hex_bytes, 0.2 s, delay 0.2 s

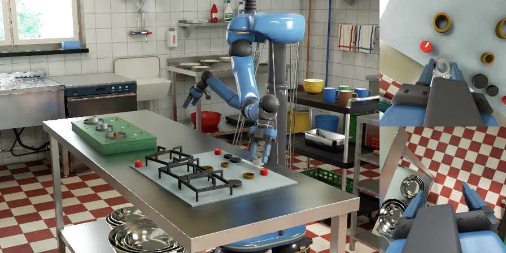R -9 615 3246, -48 82 30, 52 0 85, 94. L 265 598 1996, -21 94 -28, -80 0 60, 43. Base. Camera 650, 0 23 97, 100 1 0

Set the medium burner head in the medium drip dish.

800800800800800800000877A1773D8047F27E9A53800800800
